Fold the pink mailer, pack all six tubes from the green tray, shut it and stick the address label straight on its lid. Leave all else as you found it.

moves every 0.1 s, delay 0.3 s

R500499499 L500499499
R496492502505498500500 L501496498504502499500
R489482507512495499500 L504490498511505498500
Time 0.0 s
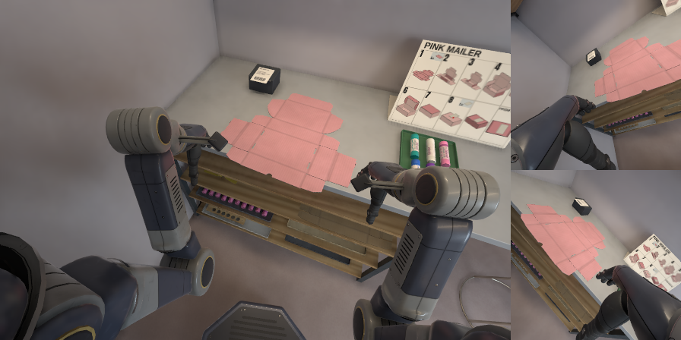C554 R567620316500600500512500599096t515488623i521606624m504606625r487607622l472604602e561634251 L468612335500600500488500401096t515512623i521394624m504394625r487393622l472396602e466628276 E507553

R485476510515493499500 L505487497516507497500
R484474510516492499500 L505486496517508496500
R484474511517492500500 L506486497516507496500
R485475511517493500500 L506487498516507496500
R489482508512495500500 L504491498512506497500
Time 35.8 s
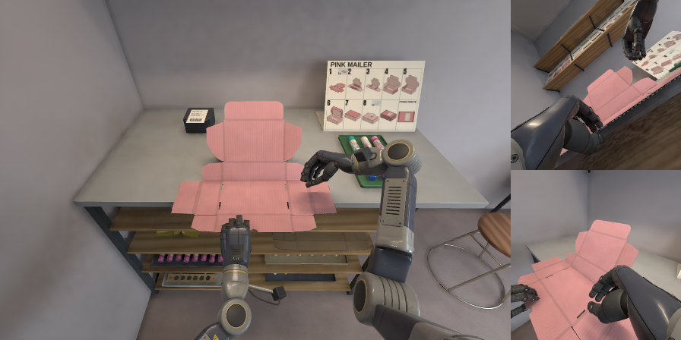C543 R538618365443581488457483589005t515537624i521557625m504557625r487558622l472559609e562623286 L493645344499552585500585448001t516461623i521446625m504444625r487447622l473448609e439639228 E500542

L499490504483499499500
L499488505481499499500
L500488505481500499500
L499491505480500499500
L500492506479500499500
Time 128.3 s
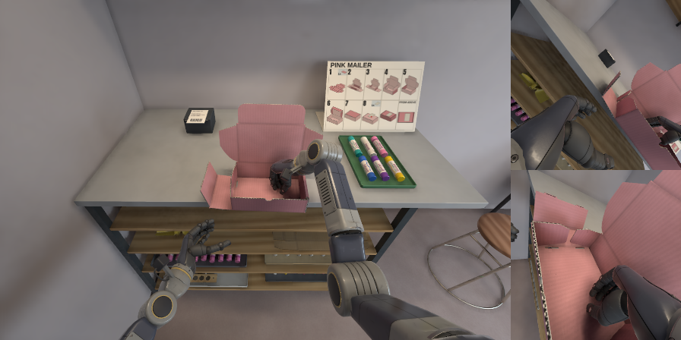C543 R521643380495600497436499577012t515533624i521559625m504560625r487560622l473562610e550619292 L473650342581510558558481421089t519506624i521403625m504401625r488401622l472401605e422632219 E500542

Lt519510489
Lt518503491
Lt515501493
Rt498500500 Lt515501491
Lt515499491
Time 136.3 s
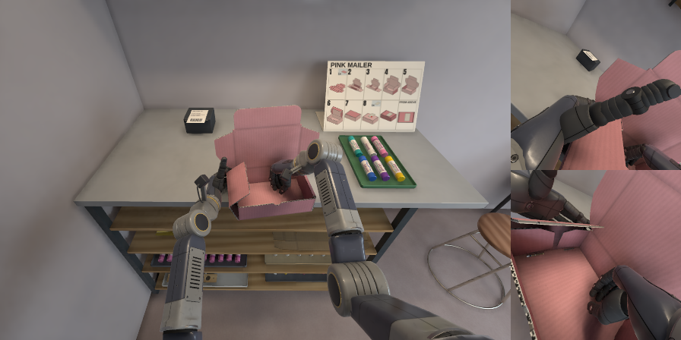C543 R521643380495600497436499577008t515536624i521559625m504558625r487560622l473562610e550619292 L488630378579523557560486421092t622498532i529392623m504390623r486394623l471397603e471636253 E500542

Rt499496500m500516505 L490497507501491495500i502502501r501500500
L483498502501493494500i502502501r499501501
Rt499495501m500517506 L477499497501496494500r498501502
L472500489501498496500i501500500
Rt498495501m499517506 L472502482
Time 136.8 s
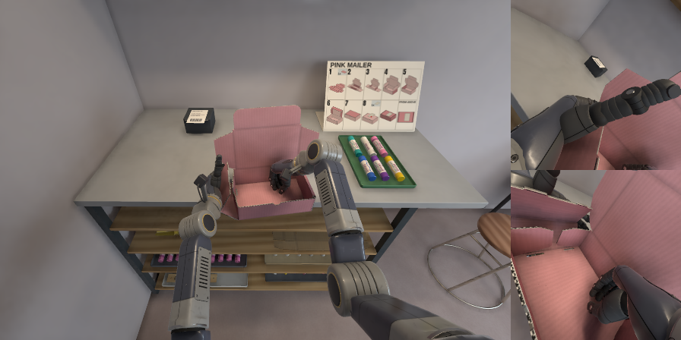C543 R520643380495600497436499577008t516536624i521559625m504559625r487560622l473562610e550619292 L484629381572516568570482431089t622498532i532395624m504393625r489392620l471397603e475634253 E500542

Rt498494501 L481503473500500499500
Rm499517506 L493503464
L500501463
Rt498494501 L503499469
Rm499517506 L505499473
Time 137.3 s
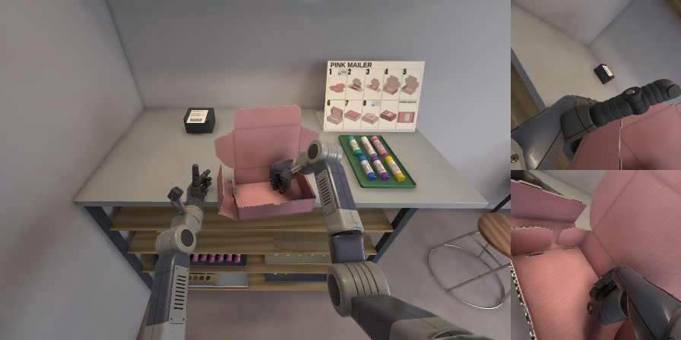C543 R521643380495600497436499577009t515535624i521559625m504559625r487560622l473562610e550619292 L472630371570511570571479433089t622498532i533395624m504393625r488393622l471397603e465638244 E500542

L506500473
Rm499518506 L508507471
Rt499495502 L512514468
L515521472
L516526479
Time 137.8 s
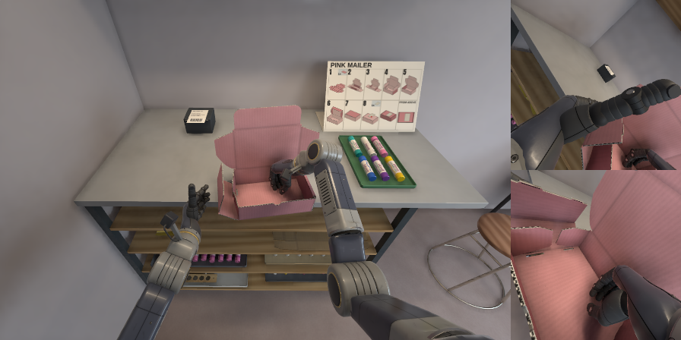C543 R521643380495600497436499577011t515534624i521559625m504559625r487560622l473562610e550619292 L474630354570512570571479433089t622498532i533395624m504393625r488393622l471397603e436638230 E500542

Rm499517506 L512519488
L505507496
hold
Rm500516506
hold
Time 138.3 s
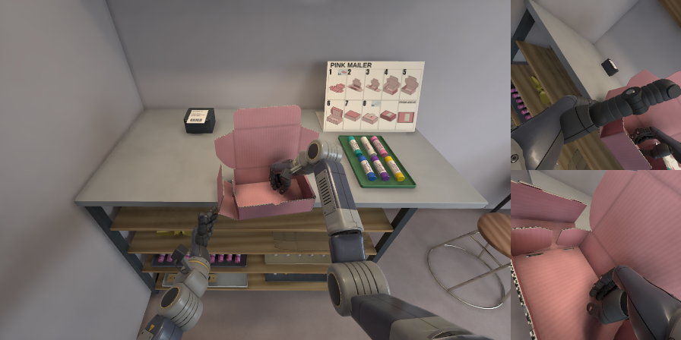C543 R521643380495600497436499577011t515534625i521559625m504561625r487560622l473562610e550619293 L480639343570511570571479432089t622498532i533395624m504393625r488393622l471397603e431635220 E500542

L505501502501500501500
Rm499515506 L511501504503501501500
Rt498495500 L512497504503502500500
L510493504501504500500
L508490504500504500500i501501500
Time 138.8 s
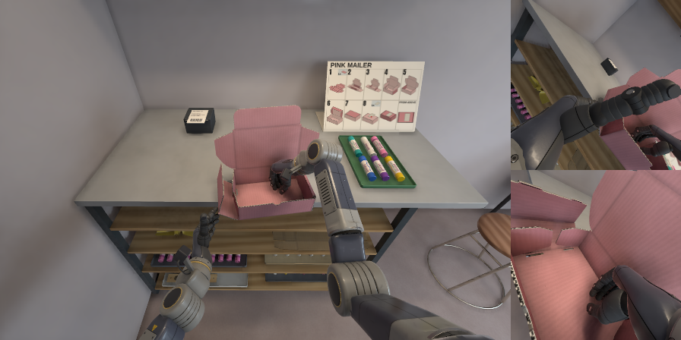C543 R521643380495600497436499577011t515534625i521559625m504560626r487560622l473562610e550619292 L482640344571511570570480432089t622498532i533395624m504393625r488393622l471397603e432635220 E500542

Rt499498500 L508488506500504500500i502502501
L506489509499504501500i503502501
Rt499500500m500515505 L504490511498504502500e499503515
L504490514498504502500
Rt500501500 L504492516498503502500i501501500
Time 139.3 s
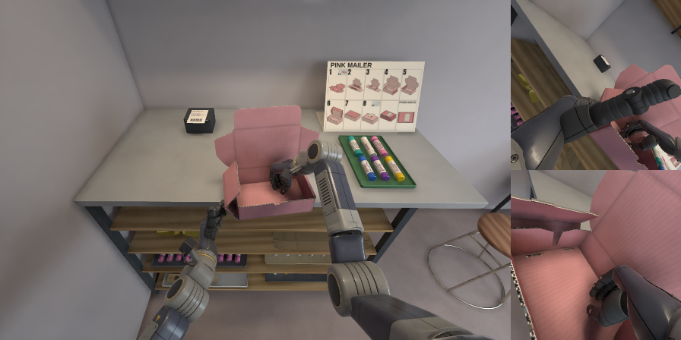C543 R521643380495600498436499577014t514531625i521559625m504560626r487560622l473562610e550619292 L487635346575510565566481427089t622498532i534395624m504393625r488393622l471397603e434637223 E500542

Rt500502500 L502495519498502503500
L502498521499502503500
Rt500502500m499514505 L502500522499501503500
Rt500503500 L501502521499500503500
Rm499513505 L500502520499500503500
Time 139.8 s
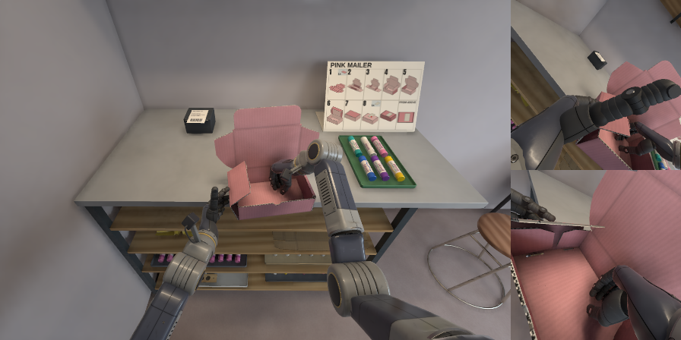C543 R521643380495600498436499577014t514532625i521559625m504561626r487560622l473562610e550619292 L488631355578515560562481424088t622498532i537397624m504393625r488393622l471397603e439639232 E500542

L500502520499500503500
Rt501503499 L502502516499500503500
Rm500512505 L503502511499499503500
Rt501504499 L503502508499499503500e516497506
Rt500501500m500512505 L504502506
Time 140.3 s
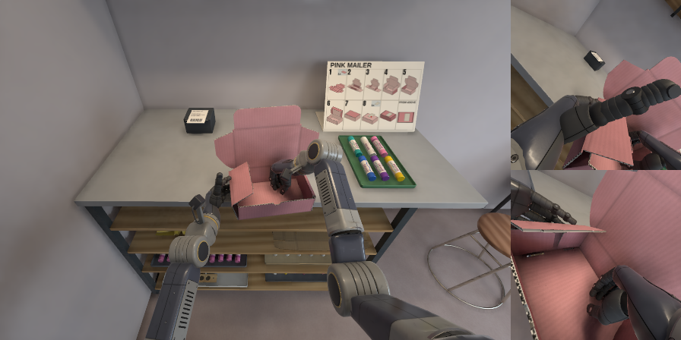C543 R521643380495600497436499577013t514533625i521559625m504561626r487560622l473562610e550619293 L488631366577519560563484424088t622498532i538397624m504393625r488393622l471397603e458640239 E500542

Rt500499500m499512505 L505502503499500501500
hold
Lm501501501
hold
Li503495498
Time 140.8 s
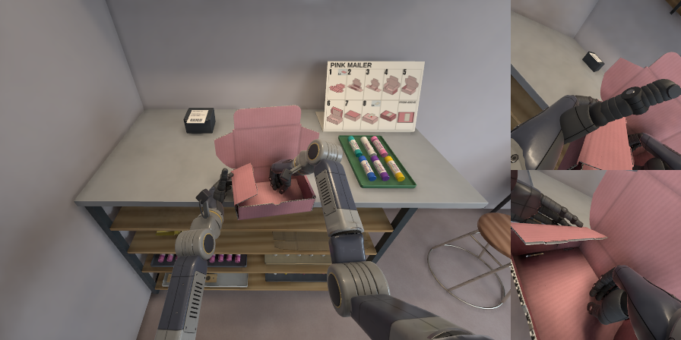C543 R520643380495600498436499577010t515535624i521559625m504560625r487560622l473562610e550619292 L489631369576522561565486425088t622498532i538398624m504393625r488393622l471397603e465638242 E500542

Li502488495
Li500488495m501501500
Rm500512505 Li497491496m500502500
Li499493497m499502500
Li501497499m498502500
Li502500500m497503500
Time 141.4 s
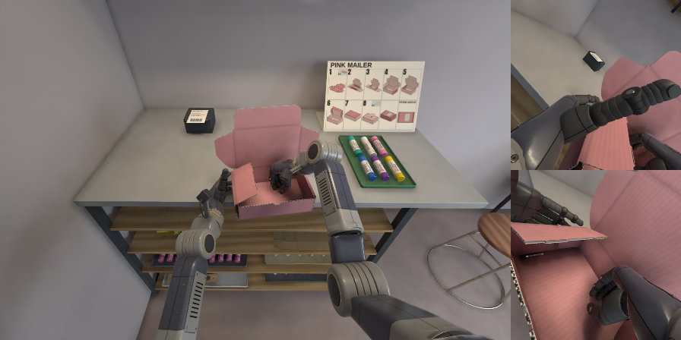C543 R520643380495600498436499577011t515534624i521559625m504560625r487560622l473562610e550619292 L489632369576523561565485425093t622498532i539387620m505393625r488393622l471397603e466638242 E500542

L501500500
Rm499512505 Li501499499
Li500499499m500503501
Lm502503501
Rt500500501 Li501497498m503503502
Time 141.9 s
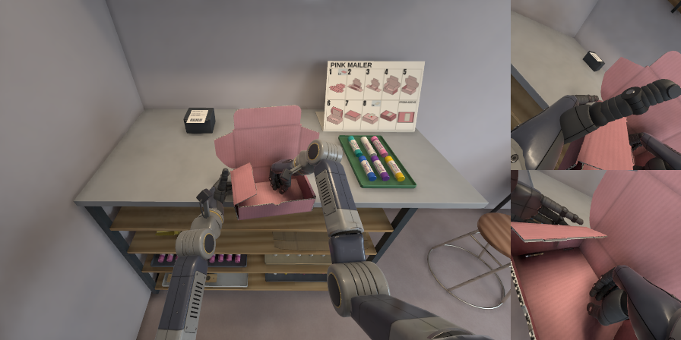C543 R521643380495600498436499577011t515534624i521559625m504560625r487560622l473562610e550619292 L489632368576523561565485425094t622498532i540384618m502394625r488393622l471397603e466638242 E500542

Li501495497m504503502
Lm504504502
Rt500499500 Lm503503501
Rm499511504 Lm502503499
Lm500502498
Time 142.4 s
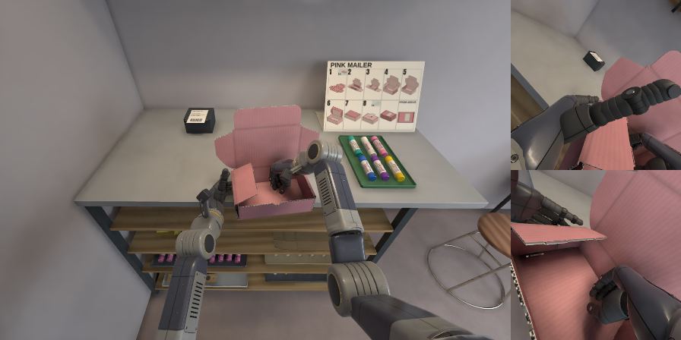C543 R521643380495600497436499577010t515535625i521559625m504560626r487560622l473562610e550619292 L489632368576523561565485425094t622498532i539385619m505394626r488393622l471397603e466638242 E500542

L501499500500500498500t493510526i483509505m497499499
Rt500499500m500511505 L500498500501499494500t473518556i483510506
Rt500498500 L500498500502497490500t446520572
L501498500503497488500t418511562i495504501
L501499500503498490500t422498538i496503501
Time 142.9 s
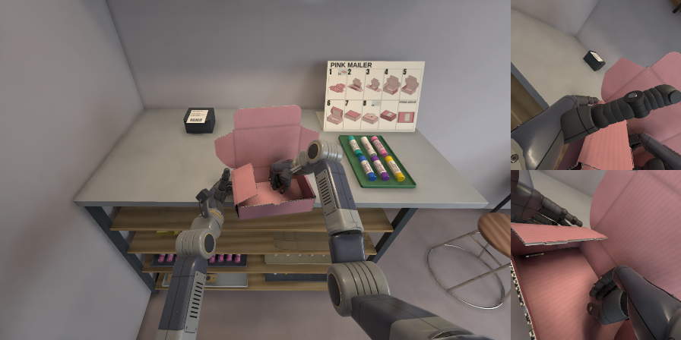C543 R520643380495600497436499577010t515535624i521559625m504560625r487560622l473562610e550619292 L489631368576521562565483426095t620502547i530389622m504393625r488393622l471397603e466638242 E500542

L501500500501499495500
L501501500500500500500m501501500
L501502500499501506500t492497501
Rm499511505 L502502500498503510500t490497501
L502501500497504512500t490497500
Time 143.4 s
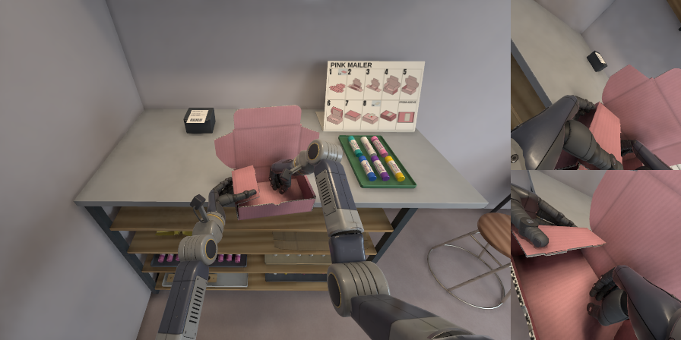C543 R521643380495600498436499577011t515534624i521559625m504560625r487560622l473562610e550619292 L489630369575507565565476428096t524515622i520394624m503393625r488393622l472398604e464639240 E500542

L501501500497503511500t491498500m501501501
Rt500499501 Lt493499500i500502501
hold
L501502500i501502501m499500500
hold
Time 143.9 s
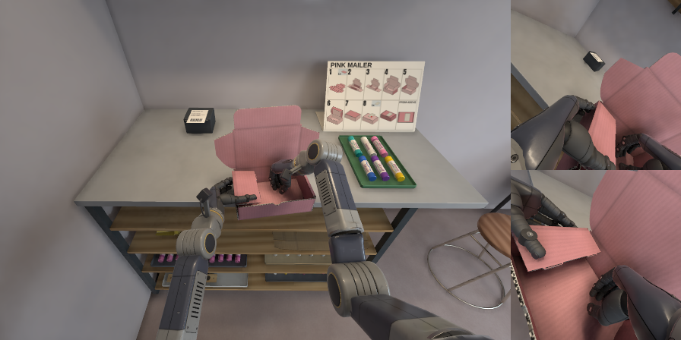C543 R520643380495600498436499577011t515534624i521559625m504560625r487560622l473562610e550619292 L489631369575523562565485426096t515511623i520394624m504394625r488393622l473399604e466638242 E500542

L501502501499501503500t497500499i501502501
Rt500498500 L502502502496501509500
L503501503494500514500i501502501
Rm500510504 L503501503494500515500t497500500
L502502503494500515500
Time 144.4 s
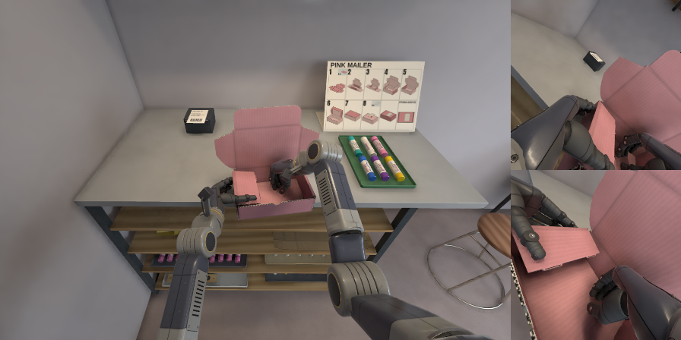C543 R521643380495600497436499577010t515535625i521559625m504560625r487560622l473562610e550619292 L489631369575526561566486426096t514512623i521394624m504394626r488393622l473399604e467638243 E500542

L502503504493500516500
Rt500498501 L503503504493500516500
L503502504493500515500t497496500
L502503504493500516500
L502503505494500516500t498495501i501500500
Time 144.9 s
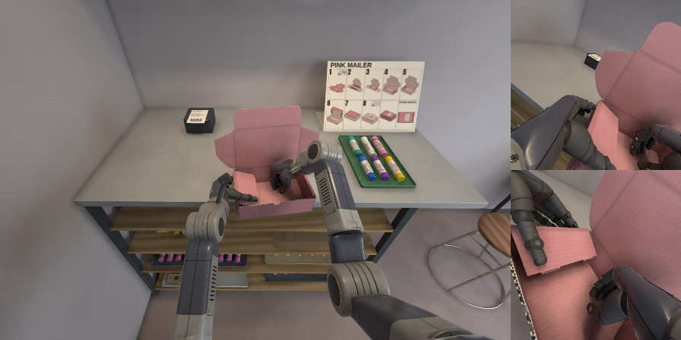C543 R521643380495600498436499577011t515534624i521559625m504560625r487560622l473562610e550619292 L490633370563553557569495428096t514515622i521395625m503394626r488393622l473398604e476635248 E500542

L501503504495500513500t497495501
Rt499497500 L501502503497500507500t497495501
Lt497494501
Rm499509504 Lt496494501
Rt499497501m499509505r500501500 Lt497496501i500499500
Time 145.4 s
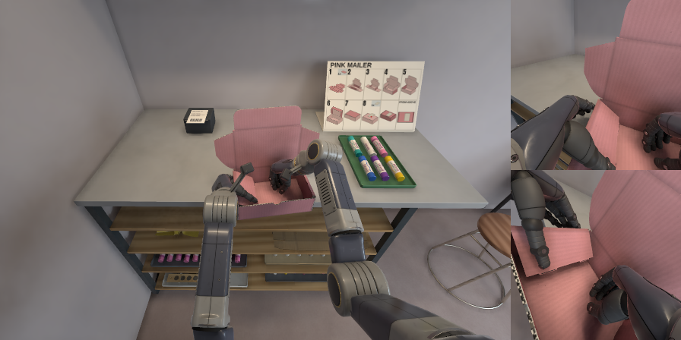C543 R520643380495600497436499577010t515535624i521559625m504560625r487560622l473562610e550619292 L490634371546573550569505428096t514513622i521395624m503394626r488393622l473398604e484630254 E500542

Lt498498500
hold
Li501500500
hold
Rm500509504r500502500 Lt499498500
L500501500
Lt499490503
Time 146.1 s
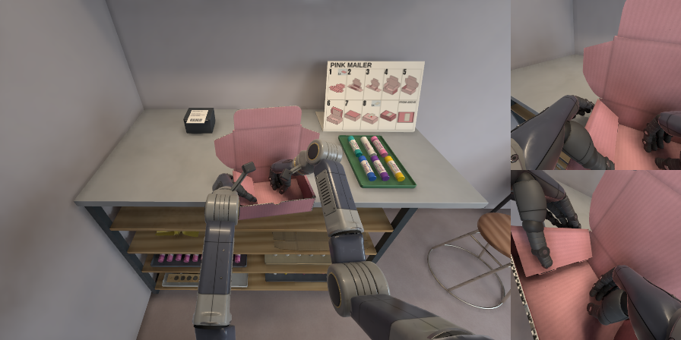C543 R520643380495600498436498577011t515534624i521559625m504560626r488559621l473562610e550619292 L490634372546574549569505428096t514509623i521393624m503394626r488393622l472398603e485629255 E500542

Rt499497500 Lt494467502
Lt488464501
Lt486475499i501502501
Rt500497501r499503501 Lt485495497i503501501
Rm499508504 Lt486503497i504500500
Rt500498501 Lt490506498i504498499
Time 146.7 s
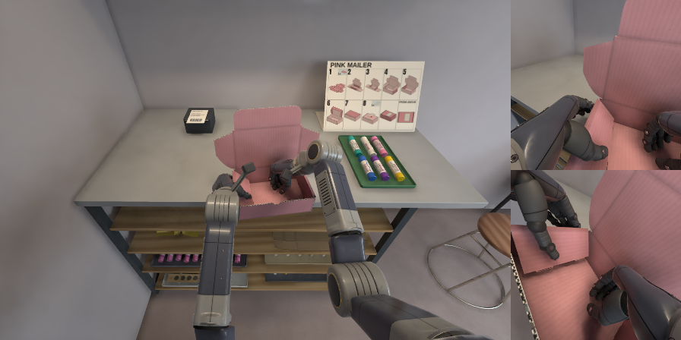C543 R520643380495600498436498577012t515533624i521559625m504560625r488559621l473562610e550619292 L490634371546574549570505428075t509483626i521392623m503394626r488393622l472398603e485629255 E500542

Lt497507499i504496498
hold
hold
Rm500507504
Lt505502501i502500500l500499499
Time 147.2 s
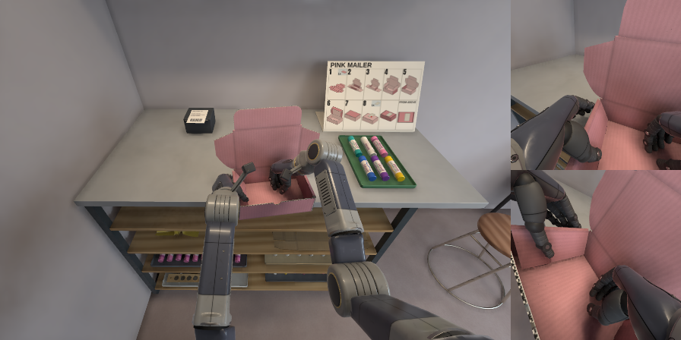C543 R520643380495600498436499577012t514534625i521559625m504560626r487560622l473562610e550619292 L490634372545574550570505429079t500487624i523393624m503394626r488393622l472398603e485629255 E500542

Rt501498500 Lt509503501
L500501500499498500500t511501501
Rt501499500 L501501500497492499500t509491501i502499500
L501502499496487498500t505485500i501497499
L500503498496485498500t500484499i500496498
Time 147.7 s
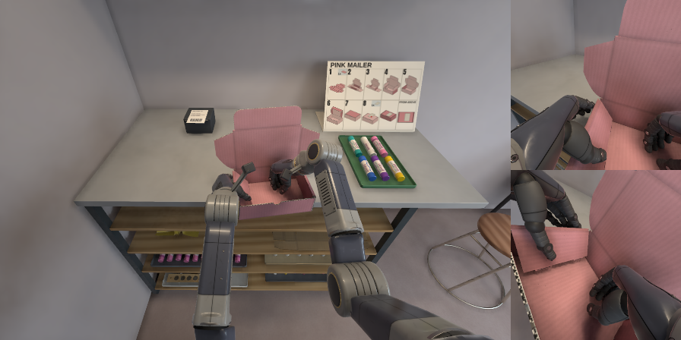C543 R520643380495600498436499577012t515533624i521559625m504560626r487560622l473562610e550619292 L489634371545574550570505429083t509492625i523393624m503394626r488393622l473399604e485629255 E500542

L500503498495484498500t500482498i500501500e518487502
L500502499495484498500t498482497
Rt501500501 L500502499495485498500t496482496
Rm500507504 L499503499495485498500t494486496
R501511498497500500500 L498503499495484498500t494490496
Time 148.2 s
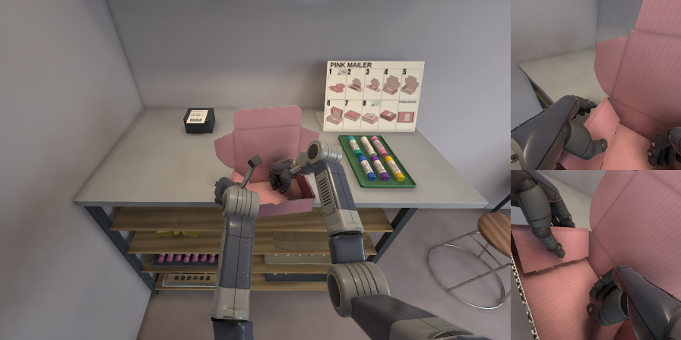C543 R520643380495600498436498577012t515533624i521559625m504560625r487560622l473562610e550619292 L490635371535577554586497449065t515475625i524395624m503394626r488393622l473400604e492625255 E500542

Rr500502500 L498502498495484498500t495493497
Rm500506503 L499502498495485498500t497494498
L499502498495485498500t499495499
L498503498495484498500t502496499
L498503499494484497500t504497499
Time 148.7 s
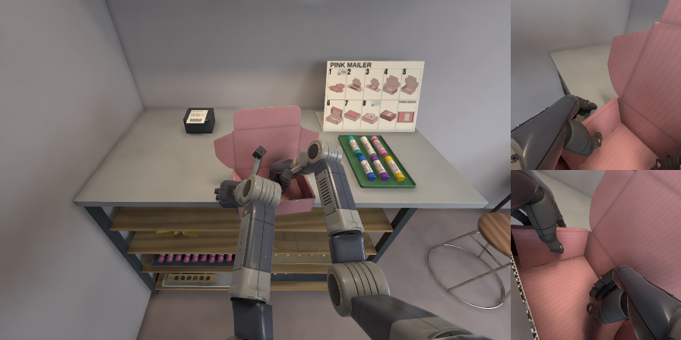C543 R520643380495600498436498576011t515534625i521559625m504560626r488560622l473562610e550619292 L489636370522580556597489477053t511463622i524397625m503394626r488393622l473400604e499618260 E500542

Rt500500499 L499503499495487498500t505498499
Rm499505503 L499502500
Lt503498500
Rm499505503 L498501500500500499500
Lt500497499
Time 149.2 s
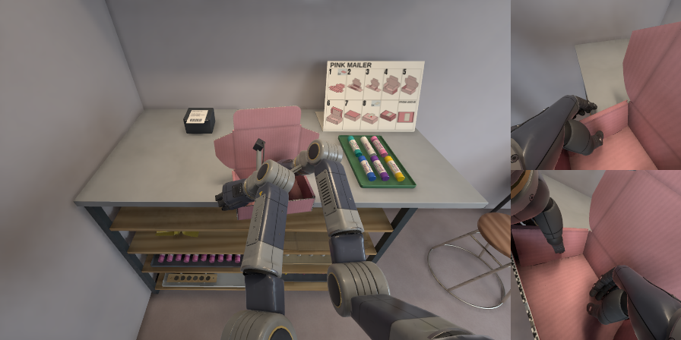C543 R520643380495600498436498577011t515534625i521559625m504560626r488560621l473562610e550619292 L489637369510584553599485505052t515463622i524397625m503394626r488393622l473399604e503610267 E500542

Lt498496499
Rr499502501 Lt497495498i497495498m501511500r500507501l499509504
Li498506501m500519501r499518503l495509504
Rt500500501 Lt497495499i499519504m500518501r498519503l496517506
Rm500505503 Lt497496499i501519504m498512503r497519501l497517504
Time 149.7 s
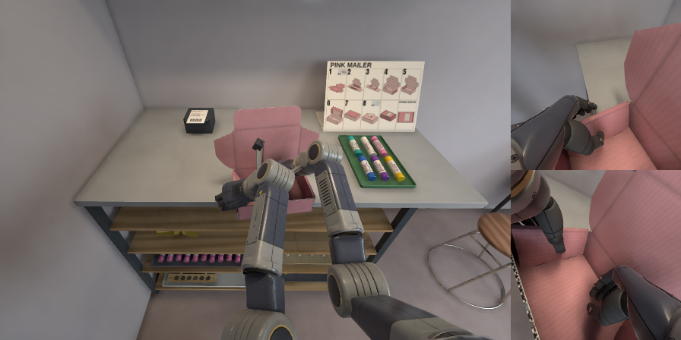C543 R520643380494600498436498577011t515534624i521559625m504560625r488560621l473562610e550619292 L489637369510584553599484505053t516464623i524397625m503394626r488393622l473399604e503609267 E500542

Rr500501500 Lt497496499i500519502m499511502r499519499l497513503
Rt499500500 Lt497496498i499519500m500512501r500517499l496506501
Rm500504503 Li499517499m501514500r501514499l497501500
Rt499499500r499500500 Lt499496499i499512499m501513499r501513499l499501500
Lt500496499i499514498m500513499r502513498l501502500
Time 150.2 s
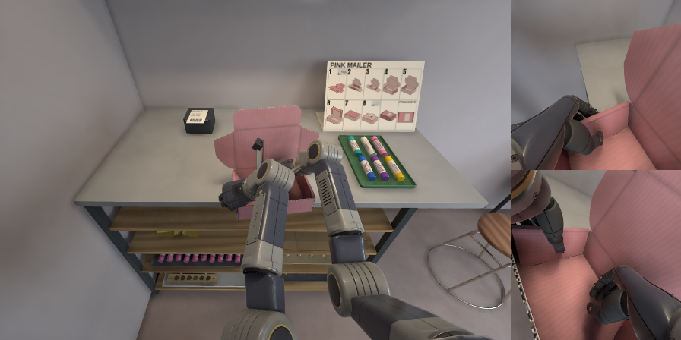C543 R520643380495600498436498576010t515535625i521559625m504560625r487561622l473562610e550619292 L489637369510584553599484505028t514463623i523421629m503418629r485422624l468427613e503609268 E500542

Lt501496499i499519496m500514498r502513498l502504500
Rr500501500 L503501500t503496499m500514497r502514497
Lt503493498i499514497m501515495r502515496l501504500
Rr500502500 Lt503491497i499511497r502516494l501503499
L504500501500501500500t501489497i498518495m501509496r501506498l504487496
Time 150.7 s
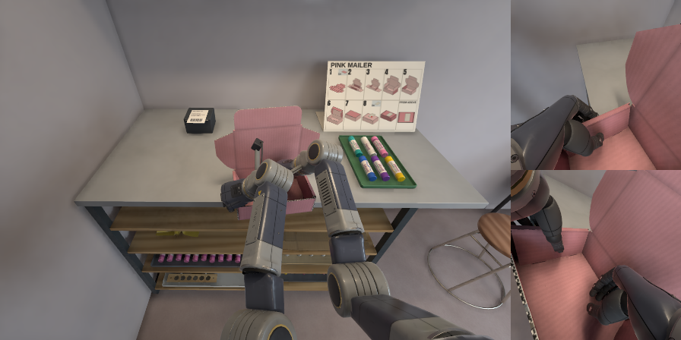C543 R521643380495600498436498577011t515534625i521559625m504559626r487559622l473562610e550619292 L488637369510584553599485506017t514466624i522434629m503434628r486435624l468430613e503610267 E500542

L501500500500501501500t503472489i498525491m501512495r501507497l504493497
Rm500505502 L499500500t505458479i497533486m501515493r501508497l503504497
L496501500500500501500t506457477m501515493l501519499e501499500
Rt501500500 L495501500500500499500t505456477l501523500
Rr500501500 L494500499500500495500t505457477
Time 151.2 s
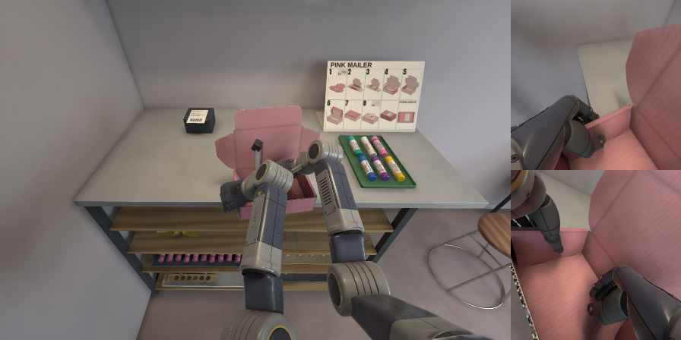C543 R521643380495600498436499577011t514534624i521559625m504559625r487560621l473562610e550619292 L487638369509585553599486505015t515470624i522439628m504439627r487440623l472425610e502610267 E500542

L492500499501500491500
L492500499502500490500m501512494l502505498
L493499499
L494499499499499505500
Rt501499500 L495499499498499511500
